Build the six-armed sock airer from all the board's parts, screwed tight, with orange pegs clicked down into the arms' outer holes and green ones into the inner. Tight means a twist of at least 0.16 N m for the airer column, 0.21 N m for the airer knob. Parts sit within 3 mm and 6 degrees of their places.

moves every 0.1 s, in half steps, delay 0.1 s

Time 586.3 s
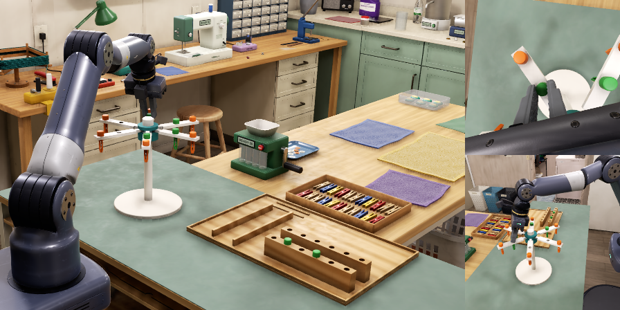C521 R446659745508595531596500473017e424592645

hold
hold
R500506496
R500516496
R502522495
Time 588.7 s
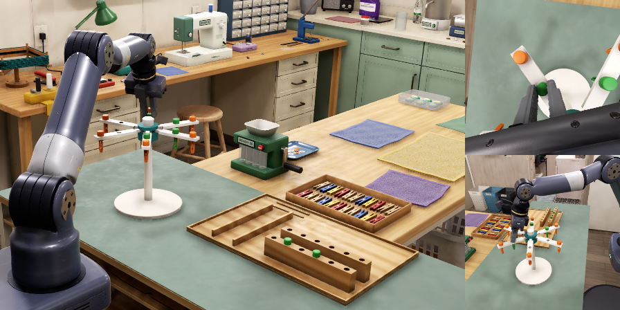C521 R446659745508595531596501473018e424593645

hold
hold
R500492496
R500474496
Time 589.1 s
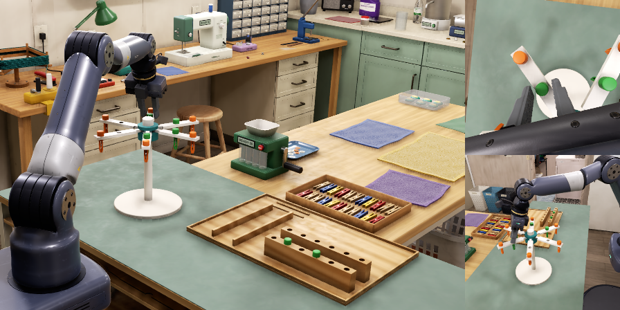C521 R446659745508595531596501473030e424593645

R507458488500502500500
R530464464499506503500
R557476438498512505500
R580486416494518507500
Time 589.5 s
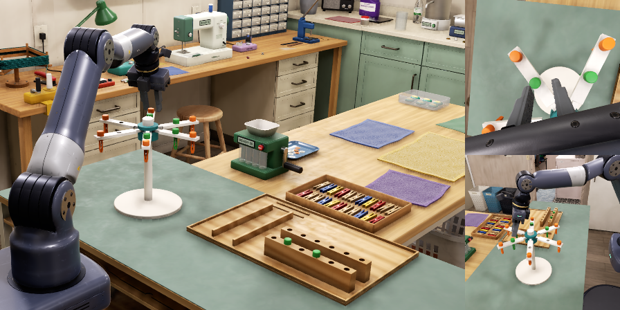C521 R450653740508595530596502471030e425590642

R590492405493520508500
R591496402494520507500
R591496402494520507500
R595494400493520508500
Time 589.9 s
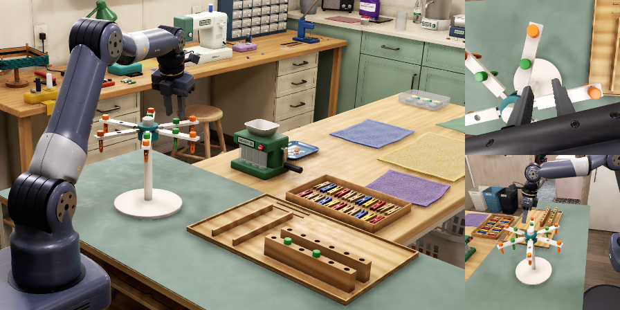C521 R472651718506597524589506455030e432582628

R593496401492520506500
R595496400494520505500
R591496402494520505500
R591500402494522505500
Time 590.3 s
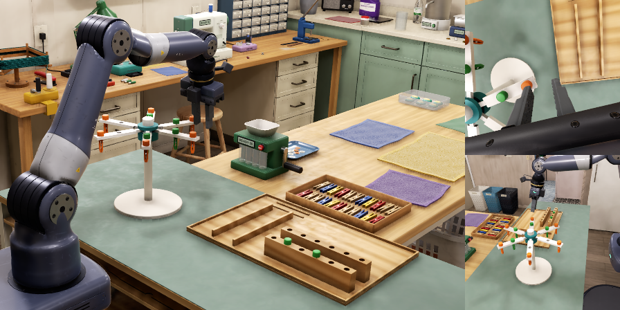C521 R492651697504598519581508442030e439579620

R591508402492522506500
R592520404491522504500
R589532408491522504500
R584546410493522503500
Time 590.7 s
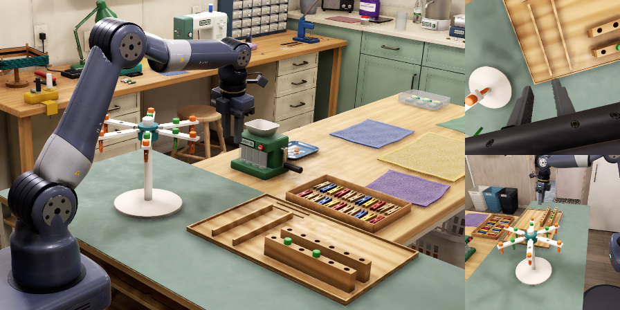C521 R510654679503599513571507430030e445580616

R581560414493522503500
R575572419493522503500
R572584422490522502500
R567590427492522502500
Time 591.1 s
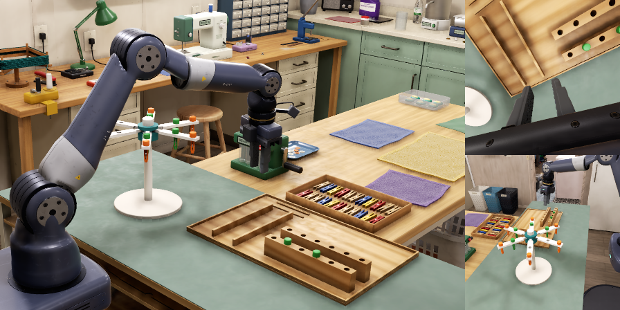C521 R527668660501600508558505419030e456585613

R563590431492522502500
R553580440494518501500
R545570450494514501500
R531554463496510500500
